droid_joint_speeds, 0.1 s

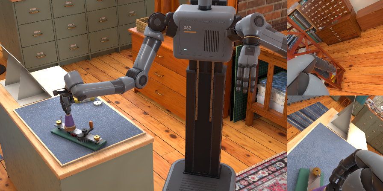R joints 28 14 36 73 -41 -110 94, 444 -593 160, 0 0 -100, -72 -69 0, 19, tips 17 31 123, 25 67 125, 6 67 124, -13 40 64. L joints 44 64 -19 127 60 -98 53, 566 218 445, 0 1 -100, -100 1 0, 96, tips 17 13 122, 29 -106 123, 6 -107 125, -18 -107 121. Torso joints 719. Base. Camera 1977 254 1094, -85 -26 -45, -27 96 -3

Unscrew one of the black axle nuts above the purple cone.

[-0.46, -0.11, -0.21, 0.64, 0.19, 0.43, -0.95, 0.95, -0.002, -0.006, 0.010, 0.000, 0.000, 0.000, 0.000, 0.007, 0.009, 0.000, 0.000, 0.000, 0.00, 0.00, 0.01, 0.02, 0.01, -0.01, 0.01, 0.00, 0.000, 0.000, 0.000, 0.000, 0.000, 0.000, 0.000, 0.000, 0.000, 0.000, 0.000, 0.000, -0.001, 0.000, 0.000, 0.00]
